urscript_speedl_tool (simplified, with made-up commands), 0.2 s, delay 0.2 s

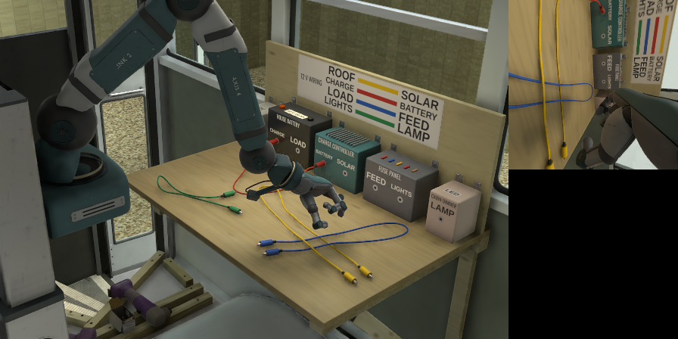R 184 723 1219, 52 73 -45, 65 0 76, 30, tips 16 16 107, 16 78 107, 6 44 74. Base. Camera 806, 0 44 90, 100 -1 0

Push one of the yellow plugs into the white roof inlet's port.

speedl(in_tool([-0.023, -0.078, 0.149, 0.10, -0.02, 0.37]), a=5)
rq_move(175)
set_thumb([0.000, 0.000, 0.000])
set_index([0.000, 0.000, 0.000])
set_middle([0.000, 0.000, 0.000])
set_base([0.000, 0.000, 0.00])
